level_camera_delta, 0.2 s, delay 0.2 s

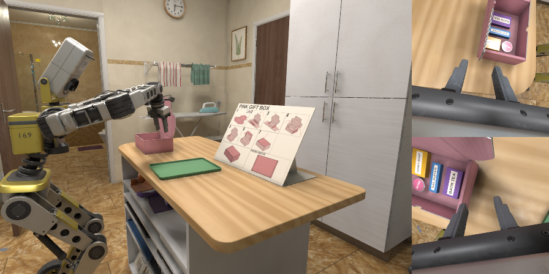R -222 180 1218, 7 95 32, 83 12 -55, 45. L -326 126 1587, 30 76 -58, -89 0 -46, 43. Base. Camera 319, 0 18 98, 100 0 0

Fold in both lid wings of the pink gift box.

R542476483520443494500 L500500500 B500500500
